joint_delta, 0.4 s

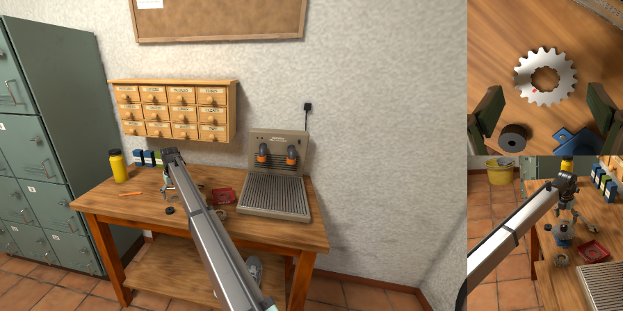R joints -42 101 259 256 0 -95 -3, 778 658 31, 8 7 -99, 71 -71 0, 87. Torso joints 461. Base. Camera 45 190 606, 89 20 -41, 22 -98 0

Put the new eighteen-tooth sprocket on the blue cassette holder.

R500485513513500457500500 B500500500
